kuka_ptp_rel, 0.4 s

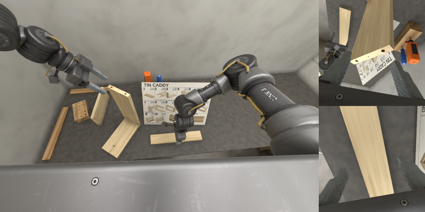R joints 77 11 -126 114 -57 -27 -84, 338 -113 68, 0 3 -100, 100 4 0, 86. L joints 114 55 -109 123 -53 18 83, 461 224 394, 7 -50 -86, 99 15 -1, 68. Torso joints 863. Base. Camera 117 -1 764, 53 -2 -85, -3 -100 0

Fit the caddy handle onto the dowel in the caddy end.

R: PTP_REL {A1 -0.42, A2 -0.25, A3 0.56, A4 -0.15, A5 -1.43, A6 0.02, A7 0.50}
L: PTP_REL {A1 -8.30, A2 -7.75, A3 0.32, A4 -19.72, A5 8.74, A6 3.99, A7 -7.69}
